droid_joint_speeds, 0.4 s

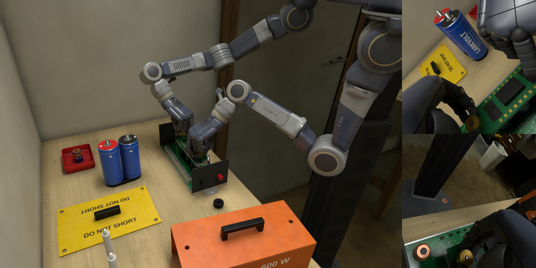R joints 19 58 -63 48 80 -106 -121, 482 -133 98, 1 -1 -100, -84 55 -1, 16, tips 15 31 124, 23 62 125, 6 62 125, -10 40 61, -21 39 55. L joints -37 12 -3 98 -25 -84 44, 437 5 99, -1 0 -100, -99 -11 1, 15, tips 16 -32 123, 23 -62 125, 5 -62 124, -10 -40 60, -21 -40 55. Torso joints 687. Base. Camera 566 731 611, -15 -84 -51, -99 16 3

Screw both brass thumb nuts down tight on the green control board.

[0.67, -0.54, 0.16, 0.87, -0.28, 0.66, 1.62, 0.97, -0.005, -0.042, 0.019, 0.004, 0.021, 0.007, 0.001, 0.021, 0.009, 0.000, 0.002, -0.007, -0.002, 0.001, -0.007, 0.52, -0.05, 0.19, 0.06, 1.47, 0.30, -2.46, 0.97, -0.009, 0.055, 0.028, 0.004, -0.028, 0.011, 0.003, -0.026, 0.014, 0.000, -0.001, -0.008, -0.002, 0.000, -0.006, 0.000, 0.000, 0.000, 0.000]
